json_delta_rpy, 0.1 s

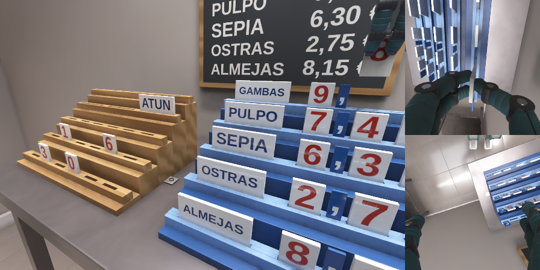R 422 -121 417, 0 0 -100, 0 100 0, 126, tips 0 -75 146, 12 74 147, -12 74 147. L 559 100 256, -6 -1 -100, 96 26 -6, 0, tips 0 8 144, 12 -7 146, -12 -7 146. Base. Head 45 19. Camera 174 66 222, 67 67 -32, 71 -71 0

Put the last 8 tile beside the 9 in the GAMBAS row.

{}
